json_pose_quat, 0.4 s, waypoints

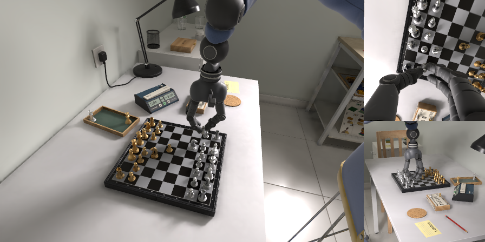R 556 -211 83, 0 0 -100, 95 32 0, 8, tips 0 -15 176, 15 13 178, -15 19 178. Camera 442 338 532, 26 -74 -62, -93 -36 4
{"arm": {"position": [0.556, -0.211, 0.083], "rotation": [0.002, 0.584, 0.812, -0.001], "gripper": 0.008, "thumb": [0.000, -0.015, 0.176], "index": [0.015, 0.013, 0.178], "middle": [-0.015, 0.019, 0.178]}}

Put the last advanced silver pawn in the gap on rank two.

{"arm": {"position": [0.542, -0.202, 0.071], "rotation": [-0.001, 0.617, 0.787, -0.002], "gripper": 0.005, "thumb": [0.000, -0.014, 0.176], "index": [0.015, 0.011, 0.177]}}
